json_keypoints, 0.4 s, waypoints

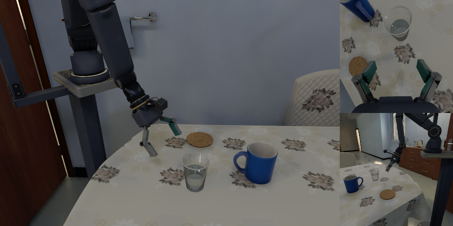R 453 59 92, 51 22 -83, 13 -98 -17, 96. Camera 900 -303 487, -68 58 -45, 65 76 -3
{"arm": {"points": [392.0, 33.2, 191.8, 445.9, 115.7, 102.1, 460.9, 2.4, 81.9]}}

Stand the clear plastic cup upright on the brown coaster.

{"arm": {"points": [382.2, 8.2, 154.1, 451.2, 92.7, 77.6, 488.3, -17.2, 77.5]}}
